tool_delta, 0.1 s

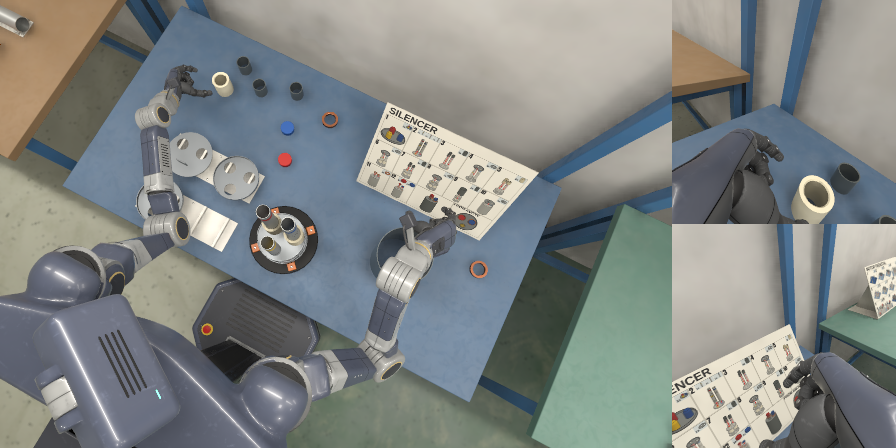R 217 924 195, -8 76 64, 99 0 13, 45, tips 15 6 125, 15 87 126, 6 43 74, -10 40 66, -21 39 59. L -402 1163 653, 60 70 39, 54 0 -84, 50, tips 15 -2 124, 15 -92 125, 6 -43 74, -10 -40 66, -22 -39 59. Base. Camera 1260, 1 98 18, 100 -1 0

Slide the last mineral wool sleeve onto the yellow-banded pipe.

R500500500500500500501t500500500i500500500m500500499r500500500l499500500 L501500512500500500501t500500500i500500500m500500500r500500500l500500500 B500500500
